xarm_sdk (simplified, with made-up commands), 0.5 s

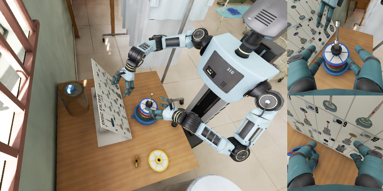R 572 -238 151, 42 12 -90, 26 -97 0, 89, tips 19 -53 131, 19 52 131, -19 53 131, -19 -52 131. L 457 -39 171, 20 -84 -50, -97 -23 0, 95, tips 19 55 132, 19 -55 131, -19 -40 133, -19 40 133. Base. Camera 795 243 848, -37 -45 -81, -87 48 13
right.set_servo_cartesian([572.1, -238.3, 151.3, -179.8, -26.0, 15.1])
right.set_gripper_position(679)
right.move_thumb(18.6, -52.9, 131.0)
right.move_index(18.6, 52.5, 130.9)
right.move_middle(-18.6, 53.1, 130.7)
right.move_ring(-18.6, -52.4, 131.2)
left.set_servo_cartesian([457.2, -38.9, 171.2, -179.8, -59.7, -76.9])
left.set_gripper_position(720)
left.move_thumb(18.6, 55.5, 131.5)
left.move_index(18.6, -55.4, 131.4)
left.move_middle(-18.6, -40.1, 133.4)
left.move_ring(-18.6, 39.6, 133.4)
base.move(0.0, 0.0, 0.0)

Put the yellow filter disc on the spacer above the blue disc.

right.set_servo_cartesian([572.3, -238.6, 151.2, -179.8, -25.9, 15.0])
right.set_gripper_position(682)
right.move_thumb(18.6, -52.6, 130.8)
right.move_index(18.6, 52.8, 130.8)
right.move_middle(-18.6, 53.2, 130.6)
right.move_ring(-18.6, -52.8, 131.2)
left.set_servo_cartesian([499.2, 77.7, 137.4, -180.1, -53.8, -65.4])
left.set_gripper_position(724)
left.move_thumb(18.6, 55.8, 131.5)
left.move_index(18.6, -56.1, 131.5)
left.move_middle(-18.6, -56.1, 131.4)
left.move_ring(-18.6, 55.6, 131.4)
base.move(0.0, -0.1, 0.0)
